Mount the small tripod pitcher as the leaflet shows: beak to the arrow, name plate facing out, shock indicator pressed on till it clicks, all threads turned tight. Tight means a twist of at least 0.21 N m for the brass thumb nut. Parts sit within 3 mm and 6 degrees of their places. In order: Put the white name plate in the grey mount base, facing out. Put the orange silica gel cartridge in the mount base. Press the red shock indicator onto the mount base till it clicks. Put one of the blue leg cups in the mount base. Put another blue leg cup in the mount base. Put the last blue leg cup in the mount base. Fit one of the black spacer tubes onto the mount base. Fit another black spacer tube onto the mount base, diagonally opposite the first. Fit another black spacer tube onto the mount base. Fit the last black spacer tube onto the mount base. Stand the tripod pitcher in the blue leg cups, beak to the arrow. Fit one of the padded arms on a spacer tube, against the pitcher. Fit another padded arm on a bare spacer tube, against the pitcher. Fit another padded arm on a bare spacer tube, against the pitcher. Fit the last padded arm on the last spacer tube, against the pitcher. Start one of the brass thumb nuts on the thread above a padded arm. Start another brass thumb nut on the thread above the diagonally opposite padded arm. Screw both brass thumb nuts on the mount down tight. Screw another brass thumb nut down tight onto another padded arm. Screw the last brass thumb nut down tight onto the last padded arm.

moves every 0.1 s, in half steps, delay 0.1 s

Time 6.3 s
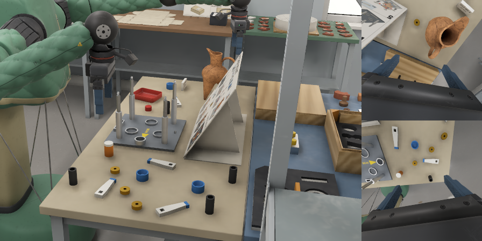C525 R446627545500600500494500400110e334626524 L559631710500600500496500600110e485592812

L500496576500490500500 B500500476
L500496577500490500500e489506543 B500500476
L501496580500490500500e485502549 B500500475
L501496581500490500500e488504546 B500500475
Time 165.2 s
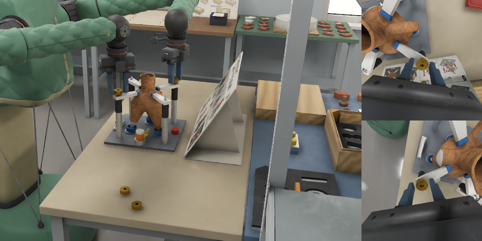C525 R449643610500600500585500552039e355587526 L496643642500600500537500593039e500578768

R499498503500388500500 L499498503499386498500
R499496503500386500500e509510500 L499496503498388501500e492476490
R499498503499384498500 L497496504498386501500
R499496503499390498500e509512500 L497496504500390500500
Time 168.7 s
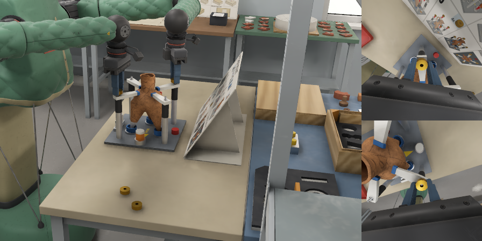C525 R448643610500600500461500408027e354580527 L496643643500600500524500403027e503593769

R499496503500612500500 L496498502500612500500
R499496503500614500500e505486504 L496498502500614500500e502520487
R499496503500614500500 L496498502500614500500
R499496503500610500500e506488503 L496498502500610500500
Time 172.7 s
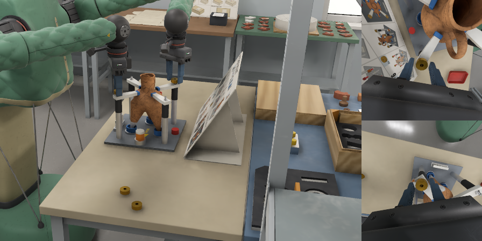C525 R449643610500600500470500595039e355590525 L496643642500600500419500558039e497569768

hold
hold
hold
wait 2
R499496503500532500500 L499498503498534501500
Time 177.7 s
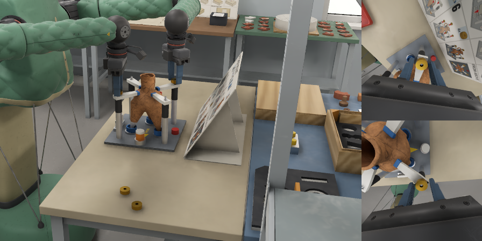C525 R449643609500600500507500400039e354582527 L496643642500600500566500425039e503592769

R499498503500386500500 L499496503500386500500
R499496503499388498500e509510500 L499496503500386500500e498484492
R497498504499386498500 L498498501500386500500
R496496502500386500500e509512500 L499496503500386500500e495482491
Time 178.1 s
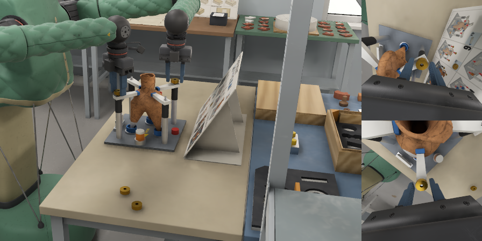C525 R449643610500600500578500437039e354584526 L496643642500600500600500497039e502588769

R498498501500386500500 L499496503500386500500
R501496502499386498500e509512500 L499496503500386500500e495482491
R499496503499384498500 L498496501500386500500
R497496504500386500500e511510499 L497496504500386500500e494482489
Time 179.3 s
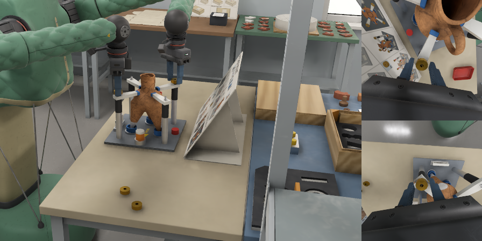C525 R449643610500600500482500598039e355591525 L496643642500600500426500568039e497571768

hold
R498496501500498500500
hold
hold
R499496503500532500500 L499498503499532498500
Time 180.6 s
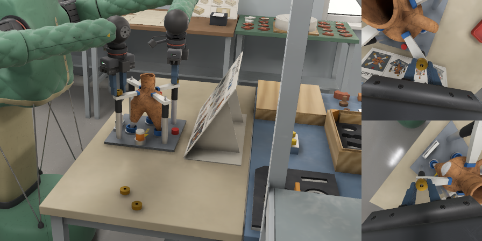C525 R449643609500600500576500565028e355588526 L496643643500600500521500598027e500579769

R499496503500612500500 L498498501498612501500
R499496503500614500500e504490503 L498498501498614501500e509534491
R499496503500614500500 L498498501500614500500
R499496503500612500500e506492503 L498498501500612500500e506532490
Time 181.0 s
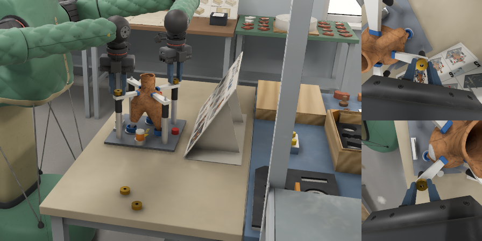C525 R449643610500600500599500488027e355586526 L496643643500600500586500550027e501584769

R499496503500614500500 L498498501500614500500
R499496503500614500500e506490503 L498498501500616500500e505528488
R499496503500612500500 L498498501501612502500
R499496503500616500500e506488503 L498498501501614502500e503528489
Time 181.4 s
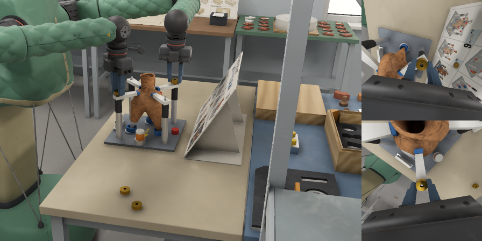C525 R449644610500600500559500420027e354584527 L496643643500600500596500471027e502589769

R499496503500614500500 L498498501500614500500
R499496503500614500500e506488503 L498498501500616500500e501524490
R499496503500614500500 L496498502500614500500
R499496503500614500500e506488503 L496498502500612500500e501522490
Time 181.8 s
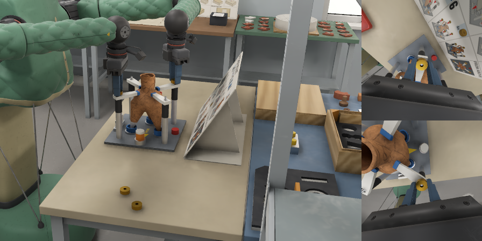C525 R449644610500600500480500402027e354581527 L496644643500600500543500410027e503593769

R499496503500614500500 L496498502500614500500
R499496503500612500500e507488505 L496498502500612500500e502522487
R499496503500612500500 L496498502500612500500
R499496503500612500500e507488505 L496498502500612500500e502520487
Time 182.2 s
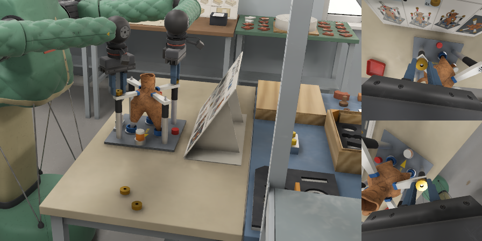C525 R449644609500600500414500449027e353579528 L496644642500600500463500407027e503597768

R499496503500612500500 L496498502500612500500
R499496503500594500500e507488505 L496498502500596500500
R499496503500576500512 L497498504500576500512
R499496503500544500500 L497498504500542500500
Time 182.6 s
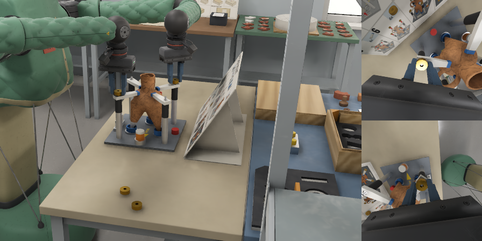C525 R449644609500600500403500522027e353576528 L496644642500600500409500459027e504600768

L497498504500516500500
hold
R499496503500494500500 L498496501500494500500e500498491
R499496503500466500500 L498496501500466500500e499492489
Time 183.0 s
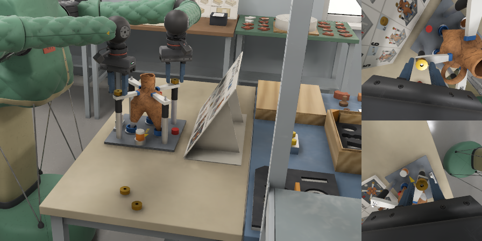C525 R449644610500600500409500541039e353575529 L496644643500600500402500478039e504601768

R496496502500436500500 L498496501500436500500
R496498502500410500500e511514499 L499498503500410500500
R499498503500394500500 L499496503500394500500
R499498503500386500500e512512498 L499496503500386500500e497492495
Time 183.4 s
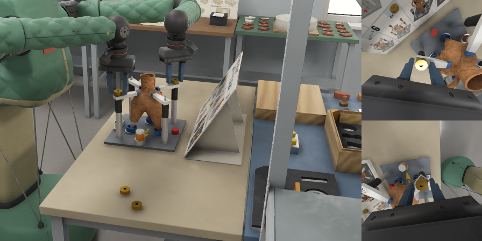C525 R449643609500600500400500491039e353578528 L496644642500600500426500433039e504598768

R499498503500386500500 L497498504500386500500
R499496503500386500500e511512499 L497496504500386500500e498490492
R499496503500384500500 L499498503500384500500
R499496503499386498500e511512499 L499496503500386500500e498488492
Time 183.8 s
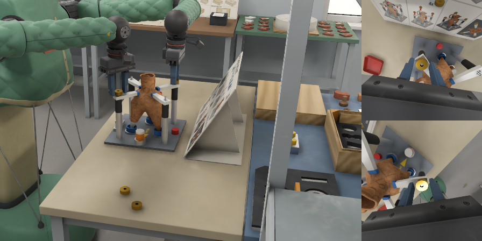C525 R449644609500600500440500420039e354580527 L496644642500600500500500400039e503595769

R497498504500386500500 L499496503500386500500
R497496504500388500500e511512499 L498496501500388500500e497488490
R498498501500386500500 L498498501500386500500
R498496501500384500500e509512500 L498496501500384500500e497486490
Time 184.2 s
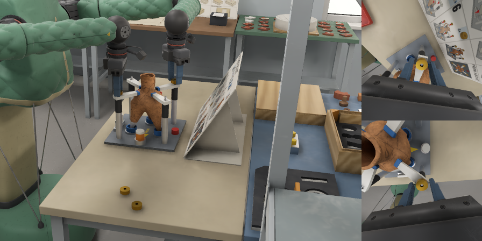C525 R449644610500600500507500400039e354582527 L496644642500600500566500425039e503592769

R499498503500384500500 L497496504500384500500
R497496504499384498500e511510499 L497496504500384500500e495484491
R497496504499388498500 L499498503500388500500
R499496503500386500500e509512500 L499496503500386500500e498484492
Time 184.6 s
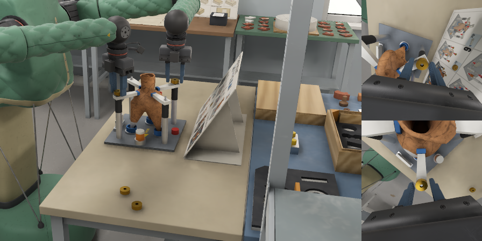C525 R449644610500600500580500439039e354584526 L496644642500600500600500499039e502588769

R498498501500388500500 L499496503500386500500
R499496503499388498500e509512500 L499496503500388500500e495484491
R499498503499384498500 L498496501500384500500
R499496503500386500500e511510499 L497496504500386500500e494480489
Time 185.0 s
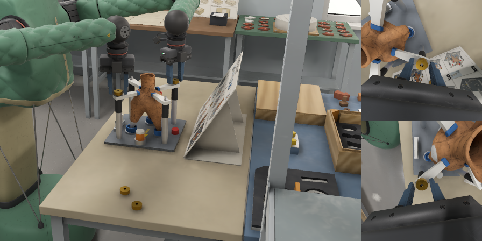C525 R449644610500600500596500528039e355587526 L496644642500600500560500580039e501582769

R499496503500388500500 L499498503498388501500
R499498503500404500500e509508500 L499496503499404498500
R497498504500428500461 L499498503500428500461
R499496503499458498500 L498496501500460500500
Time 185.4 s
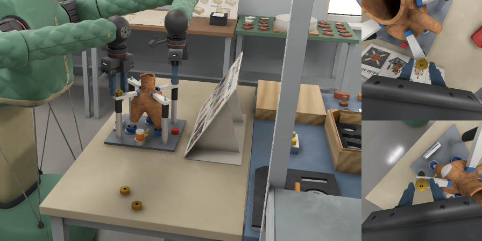C525 R449644610500600501551500586039e355589526 L496644642500600500489500599039e499577768

L499496503500486500500
hold
hold
hold
R499498503500532500500 L498496501498532501500e502510492
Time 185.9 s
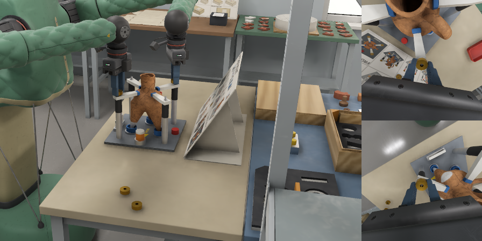C525 R449644610500600500540500592028e355589525 L496644643500600500477500597027e499577768

R499498503500564500500 L498496501498564501500
R499498503500588500500e506492503 L498496501500588500500
R499498503500604500500 L498496501498602501500
R499498503500608500500e506492503 L498496501498606501500e510536492
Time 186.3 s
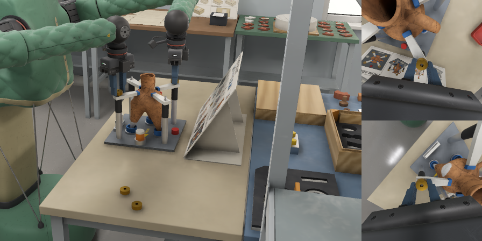C525 R449644609500600500572500569028e355588526 L496644642500600500516500599027e500579769

R499498503500610500500 L498496501498610501500
R499498503500610500500e506492503 L498498501498612501500e507530492
R499498503500610500500 L498498501498612501500
R499498503500608500500e506490503 L498498501498610501500
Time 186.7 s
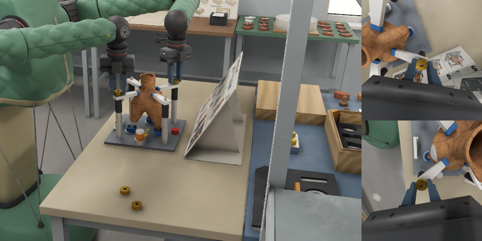C525 R449644609500600500600500497028e354586526 L496644642500600500581500558027e501584769

R499498503500608500500 L498498501498612501500
R499498503500608500500 L498498501500612500500e506530490
R499496503500610500500 L498498501500610500500
R499498503500612500500e506490503 L498498501500612500500e504524491
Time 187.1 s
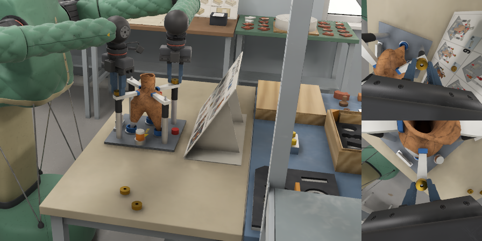C525 R449644610500600500569500428027e354584526 L496644642500600500599500483027e502589769

R499498503500610500500 L498498501501610502500
R499498503500610500500e506488503 L498498501501608502500e503524489
R499498503500606500500 L498498501500602500500
R499498503500594500500 L498498501500586500500
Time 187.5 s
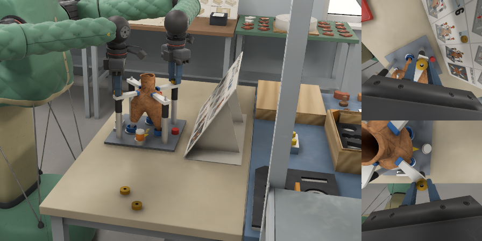C525 R449644610500600500495500400027e354582527 L496644642500600500557500417027e503593769

R499498503500580500500e506492503 L498498501500574500500e501516490
R499498503500564500500 L498498501500560500500
R499498503500550500500 L498498501500548500500
R499496503500536500500 L498498501500536500500
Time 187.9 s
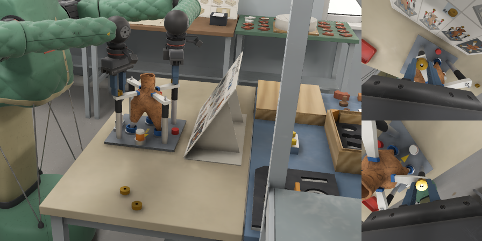C525 R449644610500600500437500423027e354580527 L496644642500600500501500400027e503596768

R499496503500526500500 L498498501500526500500
R499496503500516500500 L498498501500514500500
hold
hold
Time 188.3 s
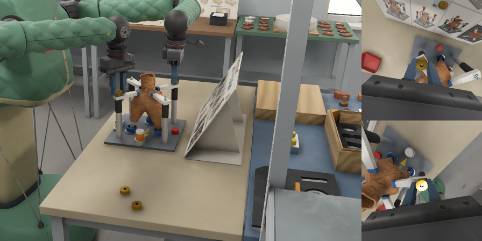C525 R449644610500600500426500433027e354580527 L496644642500600500487500401027e503596768

R499496503500500500500 L499498503500500500500
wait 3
R499496503500500500514 L499498503500500500514
hold
hold
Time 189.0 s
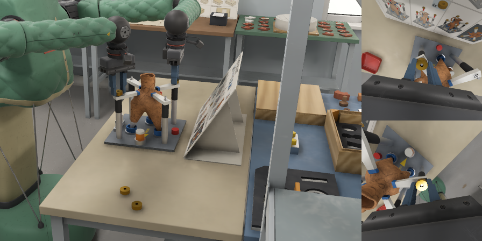C525 R449644610500600500426500433028e354580527 L496644642500600500486500401027e503597768

hold
R496498502 L496496502
hold
hold
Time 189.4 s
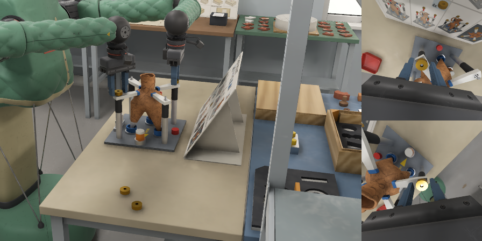C525 R449644609500600500426500433041e354580527 L496644642500600500486500401041e503597768

R499486503 L499484503500502500500
R499472503500502500500 L499468503
R501462497500498500500 L504444516
R501458490500492500500 L511424537500500500509
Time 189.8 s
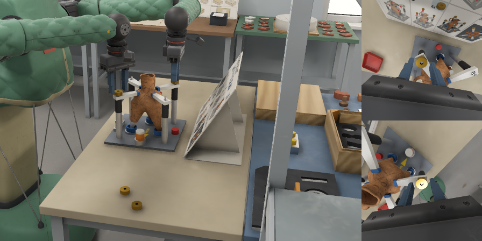C525 R449639609500600500426500433041e353579528 L497638643500600500485500401041e503594769

R503468471500480500500 L526420568e495470553
R506488449500466500513 L539432597e494478581
R513510432500456500500 L547452616e492494598
R514524422497452499500 L550468621e489504602
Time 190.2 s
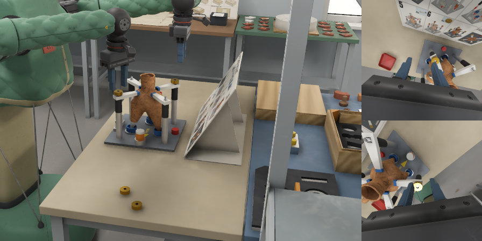C525 R450636601500600501439500421041e349580527 L503625658500600500485500401050e502589781

R514534417497450499500 L552480624e486510603
R511536421500450500500 L548482617e484514595
R510542422500450500500 L541486605e483514582
R511544421499450498500 L534490586e484510563
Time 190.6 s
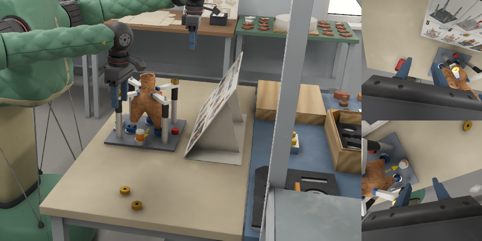C525 R453644584499600501471501404054e342588524 L514621683500600500485500401050e499589804

R511546421497450499500 L522494561
R512548423498452501500 L513498536
R514550422500452500500e501520497 L506500519
R513550424499450498500e499512498
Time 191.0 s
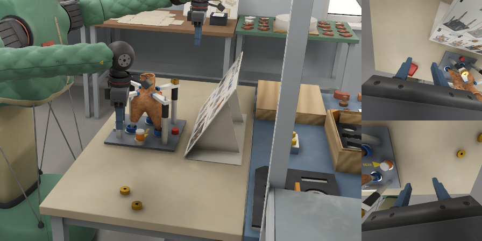C525 R456656564499600501511501401054e337596523 L518621694500600500485500401050e495591816

R512546425499450498500 L500498504
R511546424499452498500
R511546421497450499500
R512546423497450499500
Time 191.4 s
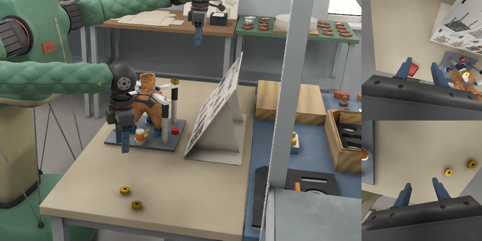C525 R459666550500600501542501409054e336598522 L518621695500600500485500401050e495591816

R513540427499452498500
R512538430500454500500
R510530440499460498500e523500501 L497498504
R508524452497468499500
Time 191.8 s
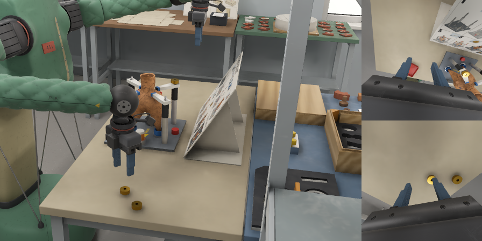C525 R462676532500600501572501431054e336602522 L518621694500600501485500401050e495591816

R505514468497478499500
R501510481500488500500
R501504493500494500500
R499500498
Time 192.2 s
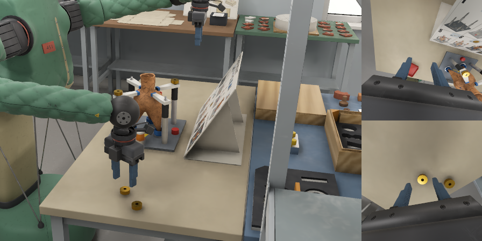C525 R463679527500600501579501439054e337602522 L518621695500600500485500401050e495591816

hold
hold
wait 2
R498506501
R499516503
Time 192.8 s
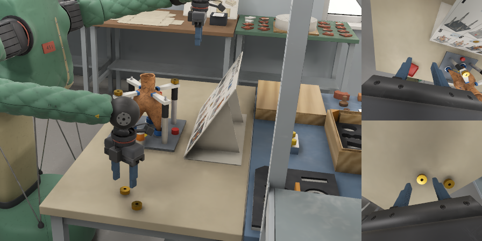C525 R463679527500600500580500440054e337602522 L518621695500600500485500401050e495591816

R499528503
R499530503
R499524503
R499512503
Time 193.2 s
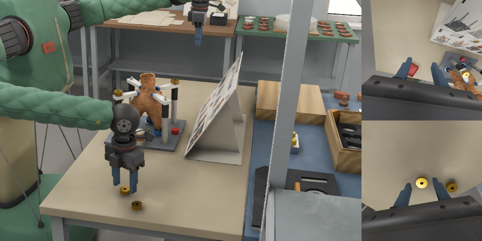C525 R463685527499600500580500440054e338604522 L518621695500600500485500401050e495591816

hold
R496498502499500498500
R498496501499500498460
R499496503500500500460
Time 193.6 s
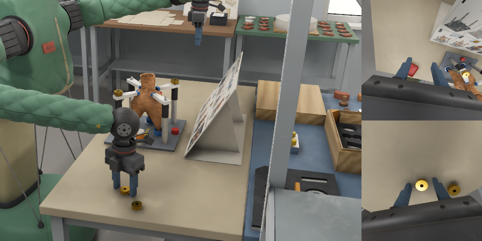C525 R463687527500600500580500440054e338604522 L518621695500600500485500401050e495591816

R499496503500500500460
R499496503500500500460
R498496501500500500472
hold
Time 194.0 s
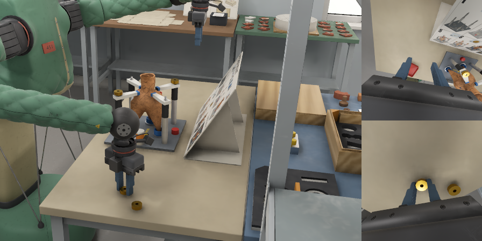C525 R463687527500600500580500440027e338604522 L518621695500600500485500401050e495591816

hold
hold
R499482503
R499468507500496500500
R505450522500482500500
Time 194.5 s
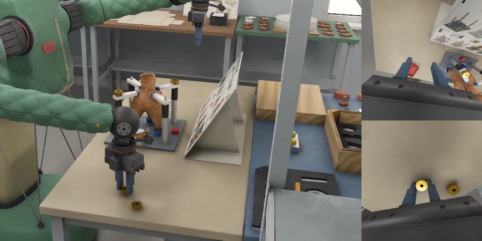C525 R463685527500600500580500440027e338604522 L518621694500600500485500401050e495591816

R510438540500468500500e527478503
R519436556500456500500e534474504
R521444564500448500500e541480505
R522450570500440500500e544480506
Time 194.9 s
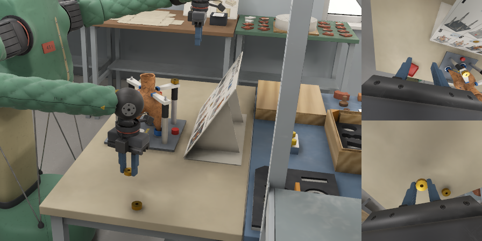C525 R466674536500600500592500462027e340601522 L518621695500600500485500401050e495591816

R523452572500440500500e547482506 L498498501
R522454570500442500500e548478508
R523458572500440500500
R522456570500440500500
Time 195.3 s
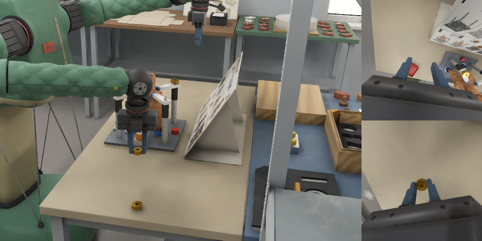C525 R471665550500600500600500505027e346596523 L518621694500600500485500401050e495591816

R522456570500440500500
R523454572500440500500e554478511
R523454572500442500500e555474513
R522452570500442500500e553476514
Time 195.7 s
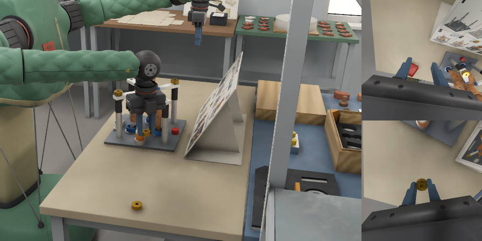C525 R476657565500600500588500547027e355592525 L518621694500600500485500401050e495591816

R521452571500440500500e557480517
R522450570500442500500e555476518
R523446567502444499500e556476519
R522442570502442499500e557476521
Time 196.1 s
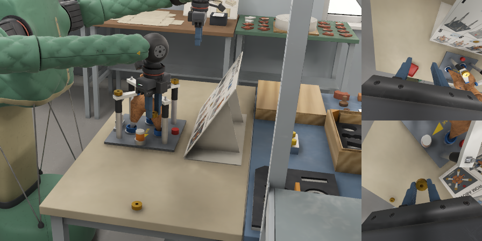C525 R481647579500600500560500580027e363587528 L518621694500600500485500401050e495591816

R521444568500442500500e558476523
R521444568500444500500e559476525
R520446566500446500500e557476526
R517452557500454500500
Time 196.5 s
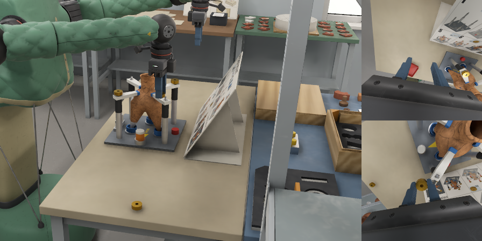C525 R486636593500600500523500597027e373581532 L518621695500600500485500401050e495591816

R513462545500462500500
R509478534500472500500
R506490524500480500500
R502506512
